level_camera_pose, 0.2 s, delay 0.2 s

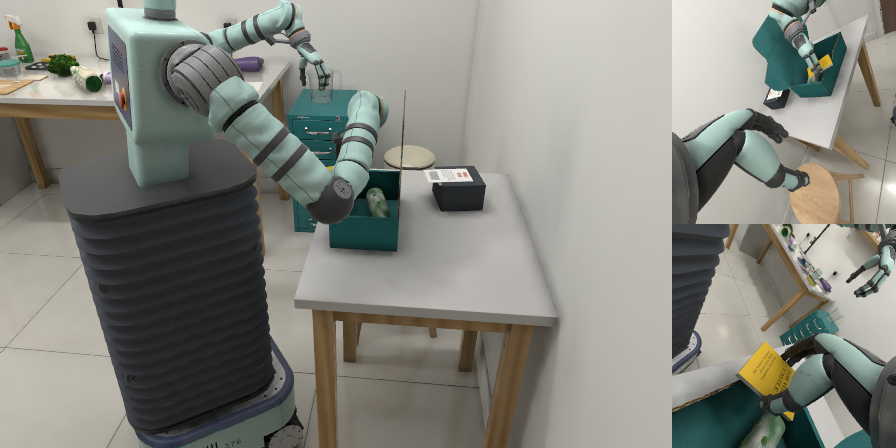R 18 565 1229, 0 100 0, -37 0 93, 55, tips 13 6 104, 17 73 105, 3 74 105. L -74 442 1544, 0 100 0, -78 0 62, 54, tips 13 -6 104, 17 -73 106, 4 -73 105. Base. Camera 1420, -1 51 86, 100 1 0
R504641557500600500463500593055t500500500i500500500m500500500 L482611636500600500422500562054t500500500i500500500m500500500 B500500500

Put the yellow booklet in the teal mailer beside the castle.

R504641557500600500463500593040t501516499i500489500m500495500 L482611636500600500422500562055t500501500 B499540369
